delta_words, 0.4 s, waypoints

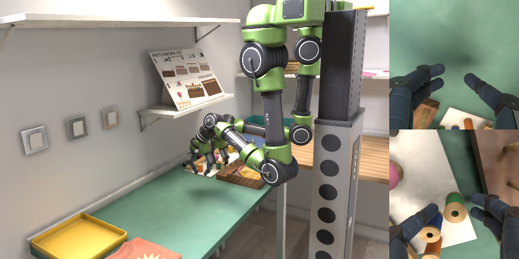R 89 629 1526, 0 100 0, 63 0 -77, 44, tips 0 -31 145, 12 30 146, -12 30 147. L -5 557 1271, -1 100 0, -96 -1 27, 27, tips 0 23 146, 12 -21 147, -12 -22 147. Base. Camera 670, -2 28 96, 100 6 0

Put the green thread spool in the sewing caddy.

R close 11t500506500i500494500m500492500 L right 0 tipaway 0 close 1t500500500i500500500m500500500 B500500500
